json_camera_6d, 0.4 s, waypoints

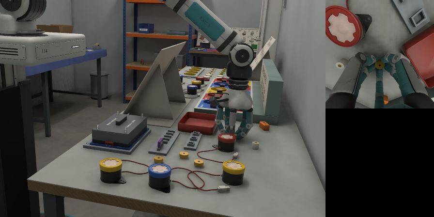R 225 80 1026, -3 96 28, 34 -25 91, 23, tips 0 -20 146, 18 -6 146, 11 16 146, -12 15 146, -19 -6 147. Base. Camera 1168, 4 -96 -28
{"arm": {"position": [0.225, 0.080, 1.026], "rotation": [-0.940, -0.124, 0.317, 0.339, -0.248, 0.907], "gripper": 0.023, "thumb": [0.000, -0.020, 0.146], "index": [0.018, -0.006, 0.146], "middle": [0.011, 0.016, 0.146], "ring": [-0.012, 0.015, 0.146], "little": [-0.019, -0.006, 0.147]}, "base": [0.000, 0.000, 0.000]}

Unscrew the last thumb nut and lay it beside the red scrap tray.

{"arm": {"position": [0.225, 0.080, 1.026], "rotation": [-0.940, -0.124, 0.317, 0.339, -0.248, 0.908], "gripper": 0.035, "thumb": [0.000, -0.026, 0.146], "index": [0.023, -0.008, 0.146], "middle": [0.015, 0.020, 0.146], "ring": [-0.015, 0.021, 0.146], "little": [-0.025, -0.008, 0.146]}, "base": [0.000, 0.000, 0.000]}
